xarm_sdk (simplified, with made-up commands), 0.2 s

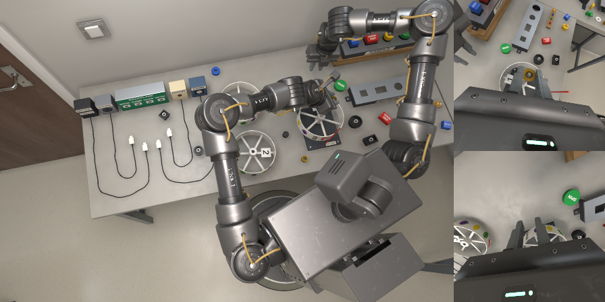R 516 -346 153, 0 0 -100, -49 -87 0, 24. L 356 -281 229, -12 -70 -71, -99 17 0, 23. Base. Camera 120 289 1269, 24 -14 -96, -51 -86 0
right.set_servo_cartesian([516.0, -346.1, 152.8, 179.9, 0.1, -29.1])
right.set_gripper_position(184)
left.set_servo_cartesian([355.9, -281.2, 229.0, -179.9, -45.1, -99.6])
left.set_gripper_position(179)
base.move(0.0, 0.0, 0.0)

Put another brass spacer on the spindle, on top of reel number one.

right.set_servo_cartesian([516.0, -346.2, 152.7, 179.9, 0.2, -29.2])
left.set_servo_cartesian([355.2, -281.0, 214.8, -179.9, -45.1, -99.6])
left.set_gripper_position(6)
base.move(0.1, 0.0, 0.0)
